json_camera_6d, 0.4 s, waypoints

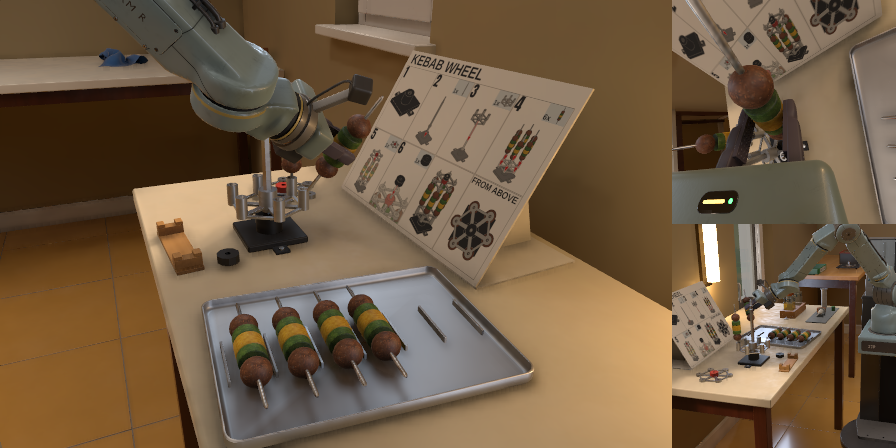R 11 -94 709, 63 29 72, 29 78 -56, 32. Base. Camera 390, 1 -91 -42
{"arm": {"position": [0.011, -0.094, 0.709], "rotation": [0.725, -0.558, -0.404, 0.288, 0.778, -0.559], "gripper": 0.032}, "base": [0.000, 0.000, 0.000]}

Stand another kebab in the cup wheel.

{"arm": {"position": [-0.011, -0.123, 0.743], "rotation": [0.474, -0.829, -0.297, 0.665, 0.558, -0.497], "gripper": 0.000}, "base": [0.000, 0.000, 0.000]}
